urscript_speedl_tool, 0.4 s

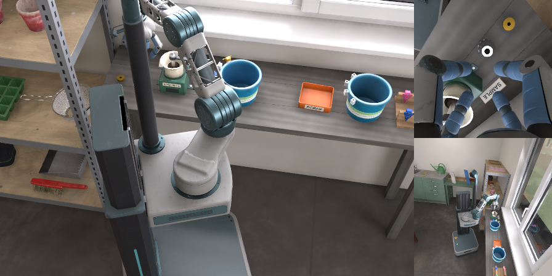R -249 1334 1447, 0 100 1, 25 -1 97, 52, tips 0 -36 157, 36 0 157, 0 36 157, -36 0 157. Base. Camera 1494, -1 79 62, 100 1 0

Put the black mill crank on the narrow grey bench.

speedl(in_tool([-0.188, 0.033, -0.130, 0.01, 0.01, 1.25]), a=5)
rq_move(172)
set_thumb([0.000, 0.000, 0.000])
set_index([0.000, 0.000, 0.000])
set_middle([0.000, 0.000, 0.000])
set_ring([0.000, 0.000, 0.000])
set_base([0.000, 0.000, 0.000])
